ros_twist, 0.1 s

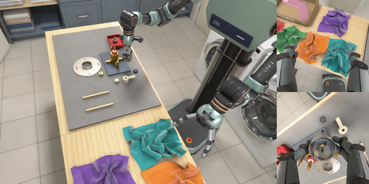R 432 -379 149, 0 0 -100, 72 69 0, 50, tips 0 -36 145, 12 31 146, -12 32 146. L 603 239 269, 58 0 -82, 0 -100 0, 126, tips 0 75 145, 12 -74 147, -12 -74 147. Base. Camera 994 346 933, -43 -46 -78, -78 62 7

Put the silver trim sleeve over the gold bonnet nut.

right_twist: {linear: {x: 0.045, y: -0.222, z: 0.168}, angular: {x: 0.00, y: 0.00, z: 0.00}}
right_gripper: {position: 0.035}
right_thumb: {thumb_x: 0.000, thumb_y: 0.000, thumb_z: 0.000}
right_index: {index_x: 0.000, index_y: 0.000, index_z: 0.000}
right_middle: {middle_x: 0.000, middle_y: 0.000, middle_z: 0.000}
left_twist: {linear: {x: 0.000, y: 0.000, z: 0.000}, angular: {x: 0.00, y: 0.00, z: 0.00}}
left_gripper: {position: 0.126}
left_thumb: {thumb_x: 0.000, thumb_y: 0.000, thumb_z: 0.000}
left_index: {index_x: 0.000, index_y: 0.000, index_z: 0.000}
left_middle: {middle_x: 0.000, middle_y: 0.000, middle_z: 0.000}
cmd_vel: {linear: {x: 0.000, y: 0.000}, angular: {z: 0.00}}
